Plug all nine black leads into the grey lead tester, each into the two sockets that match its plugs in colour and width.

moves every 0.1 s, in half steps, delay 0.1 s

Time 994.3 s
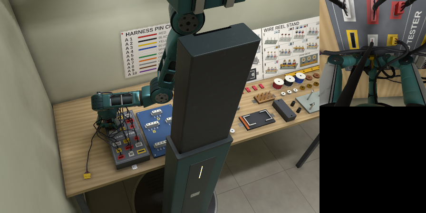C548 R439776462501600496483496402011t500484636i510506636m488507636e499702449

R502502500
R502500500
R502498498498498500500
R502496498
Rt500513492i485492488m516491487
hold
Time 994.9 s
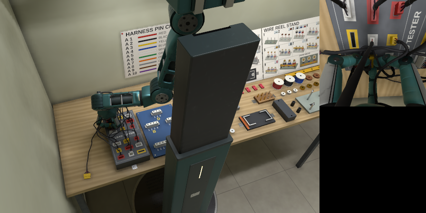C548 R439776462501600495483495402011t500484636i510506636m488507637e500702449

hold
R502496500
hold
R502496500
hold
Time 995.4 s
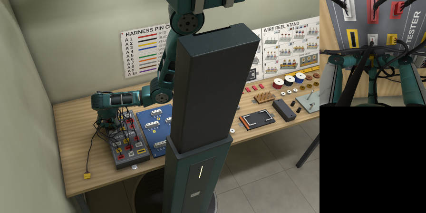C548 R439776462501600495483495402010t500484637i509505637m489507637e500702450

Rt500514491i485491487m516491487
hold
hold
R504500501
R504504501
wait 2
R500500500500500500500
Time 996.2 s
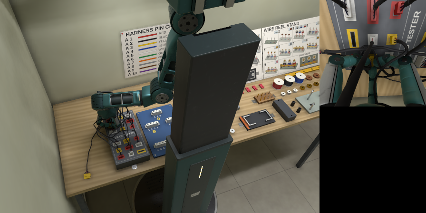C548 R439776462501600495483495402010t500484638i509505637m489506637e500702450

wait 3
Rt500514490i484491486m516491486
R502502500t500512492i488493489m513492489
R504504501498500498500t500505496i496498495m505497495
Rt500499499i504502499m497502499
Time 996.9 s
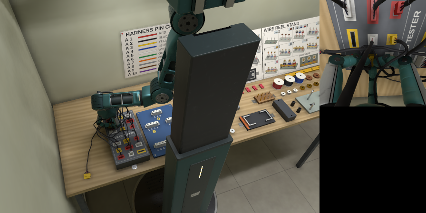C548 R439776462501600495483496402010t500484638i509505637m489506637e500702449

Rt500498499i506504499m496503499
Rt500497500i507504501m495503500
Ri506503501
Rm499501500
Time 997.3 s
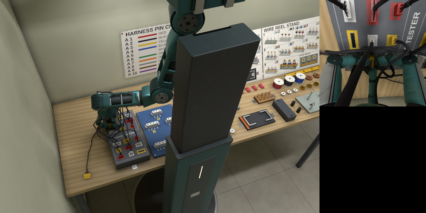C548 R439776462502600495483496402019t500483636i515509636m484509636e499702450

Rm501500500
R500502500498500502500
R500502500497500504500i499499500
R500502500497500504500i498499500
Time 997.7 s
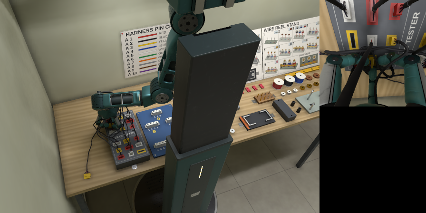C548 R439776462501600495483495402021t500482636i517510637m484509636e500702450

hold
hold
R502504500498500502500
R502506498495500507500t500499502
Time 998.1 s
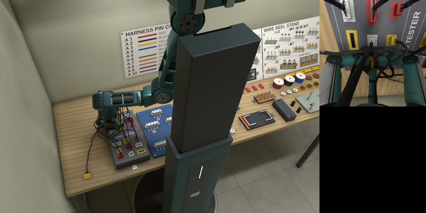C548 R439776462500600494483494402020t500482636i516509637m484509636e500702450

R502506498494500511500
R505506497492500511500
R505506497492500509500
hold
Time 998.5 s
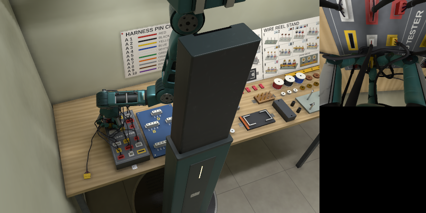C548 R439776461493599490483489402020t500482636i516509637m484509636e504703450

hold
hold
R505506497
R505504495
hold
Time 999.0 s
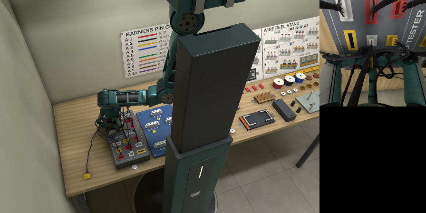C548 R439776461491599490483488402020t500482636i516509636m484509636e506703450

R503504494
hold
R505504495t500501501
hold
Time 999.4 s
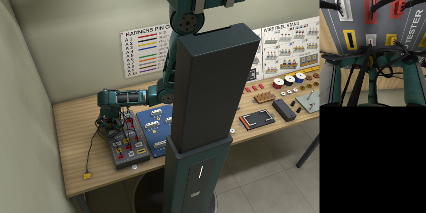C548 R439775461491599490483488402020t500481637i515509636m484509636e506703450

hold
Rt500502500
R502506498
R502506502t500503500
R501506504t500502500
